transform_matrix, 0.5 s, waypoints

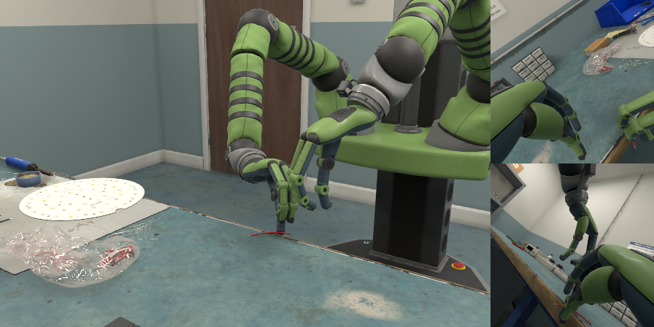R 823 43 775, 56 56 -61, 36 50 79, 22, tips 15 22 147, 23 59 143, 6 59 143. L 863 130 847, 16 -7 -98, -91 37 -17, 22, tips 15 -22 147, 23 -59 144, 6 -60 144. Camera 1497 442 1115, -78 -55 -29, -58 82 -1
right matrix: -0.751 0.358 0.555 0.823 0.656 0.502 0.563 0.043 -0.077 0.787 -0.612 0.775; gripper: 0.022; thumb: 0.015 0.022 0.147; index: 0.023 0.059 0.143; middle: 0.006 0.059 0.143
left matrix: -0.374 -0.914 0.160 0.863 -0.928 0.368 -0.066 0.130 0.002 -0.174 -0.985 0.847; gripper: 0.022; thumb: 0.015 -0.022 0.147; index: 0.023 -0.059 0.144; middle: 0.006 -0.060 0.144

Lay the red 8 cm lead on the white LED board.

right matrix: -0.752 0.309 0.582 0.833 0.642 0.545 0.540 0.055 -0.150 0.780 -0.608 0.763; thumb: 0.015 0.022 0.146
left index: 0.024 -0.059 0.144; middle: 0.006 -0.059 0.144
